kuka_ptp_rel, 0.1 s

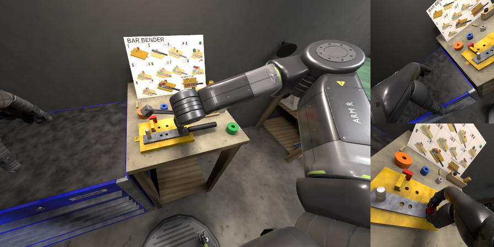R joints 119 34 -109 126 -115 85 -71, 451 -115 50, 0 -1 -100, 96 -26 0, 15, tips 15 30 124, 23 60 125, 6 60 125, -10 43 56, -22 42 51. L joints 127 64 -75 134 93 -98 70, 363 219 221, 0 -1 -100, -100 0 0, 96, tips 15 13 123, 21 -106 124, 4 -106 125, -12 -107 121, -28 -103 103. Torso joints 208. Base. Head -17 40. Camera 137 -24 432, 64 -23 -73, -29 -96 4

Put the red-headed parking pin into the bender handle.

R: GRIP(0.4)
